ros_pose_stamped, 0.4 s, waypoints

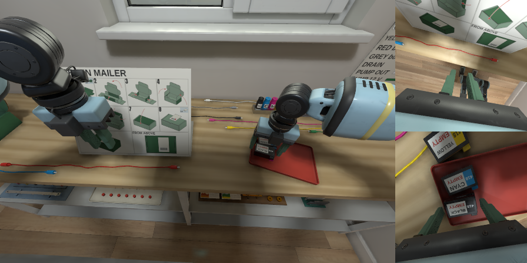R 528 -231 34, 0 -1 -100, -32 -95 1, 84. L 426 246 176, 1 -1 -100, 3 -100 1, 26. Base. Camera 222 3 454, 67 3 -74, 4 -100 0
right_pose: {position: {x: 0.5283, y: -0.2306, z: 0.0345}, orientation: {x: 0.987, y: -0.160, z: 0.000, w: 0.006}}
right_gripper: {position: 0.0841}
left_pose: {position: {x: 0.4263, y: 0.2462, z: 0.1763}, orientation: {x: 1.000, y: 0.017, z: 0.003, w: 0.004}}
left_gripper: {position: 0.0261}
base: {forward: 0.0000, left: 0.0000, turn_left: 0.000}

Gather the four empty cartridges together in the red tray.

right_pose: {position: {x: 0.5467, y: -0.2417, z: 0.0667}, orientation: {x: 0.987, y: -0.161, z: 0.000, w: 0.006}}
right_gripper: {position: 0.0801}
left_pose: {position: {x: 0.4268, y: 0.2462, z: 0.1767}, orientation: {x: 1.000, y: 0.017, z: 0.003, w: 0.004}}
base: {forward: -0.0001, left: -0.0002, turn_left: 0.000}
